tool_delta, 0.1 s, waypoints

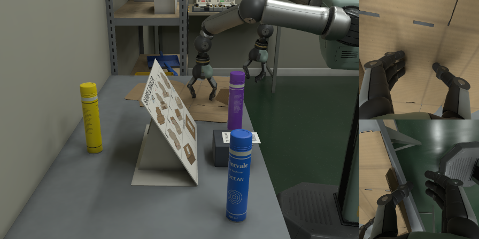R 356 577 1820, -17 98 4, 96 18 -19, 25, tips 0 -22 145, 23 21 147, 0 21 146, -23 21 147. L 99 604 1637, 1 100 0, -99 1 12, 59, tips 0 38 144, 23 -38 146, 0 -38 146, -23 -38 146. Base. Camera 624, 0 40 91, 100 1 0

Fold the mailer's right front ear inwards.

R493468505501500500501t500499499i500500500m500500500r500500500 L500498513500500500502t500502501i500500501m500500501r500500500 B500500500
